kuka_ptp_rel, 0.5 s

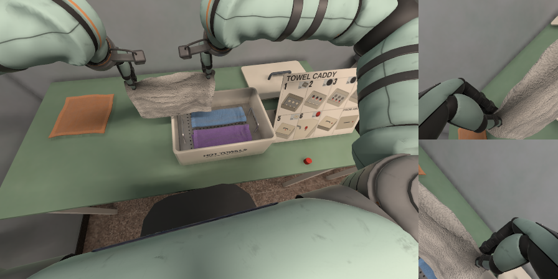R joints 90 56 -64 123 100 -110 120, 457 -98 1118, 0 0 -100, 100 1 0, 1, tips 12 29 105, 18 42 105, 6 43 106. L joints 90 58 -64 124 100 -111 120, 455 108 1120, 0 1 -100, -100 -1 0, 1, tips 13 -29 106, 18 -44 106, 7 -42 105. Torso joints 293. Base. Camera 99 -18 1403, 45 -12 -89, -22 -97 2

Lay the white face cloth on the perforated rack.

R: PTP_REL {A1 0.17, A2 -0.44, A3 -0.17, A4 -0.40, A5 0.02, A6 -0.13, A7 0.05}
R: GRIP(0.0)
L: PTP_REL {A1 -0.37, A2 0.29, A3 0.22, A4 -0.04, A5 -0.21, A6 0.30, A7 -0.49}
L: GRIP(0.0)
SET_base({forward -11.3, left -107.2, turn_left -3.19})
